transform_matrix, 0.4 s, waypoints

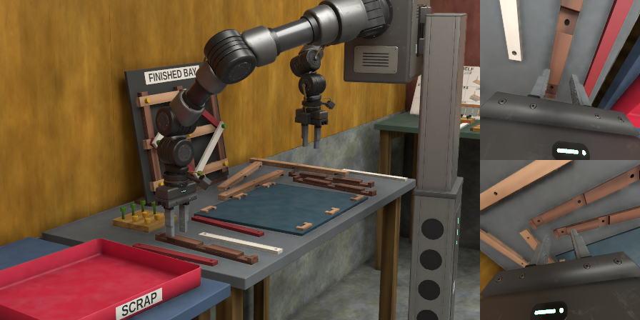R 361 -321 929, 0 0 -100, -92 38 0, 40. L 484 498 842, 0 0 -100, 27 96 0, 39. Base. Camera -352 2195 1432, 35 -91 -21, -93 -36 0
right matrix: -0.381 -0.925 0.002 0.361 -0.925 0.381 -0.001 -0.321 0.000 -0.002 -1.000 0.929; gripper: 0.040
left matrix: -0.963 0.269 0.003 0.484 0.269 0.963 -0.001 0.498 -0.003 0.000 -1.000 0.842; gripper: 0.039
base: 0.000 0.000 0.000

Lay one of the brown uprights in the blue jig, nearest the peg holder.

right matrix: -0.381 -0.925 0.003 0.360 -0.925 0.381 -0.001 -0.321 0.000 -0.003 -1.000 0.930
left matrix: -0.960 0.279 -0.001 0.434 0.279 0.960 -0.003 0.502 0.000 -0.003 -1.000 0.843
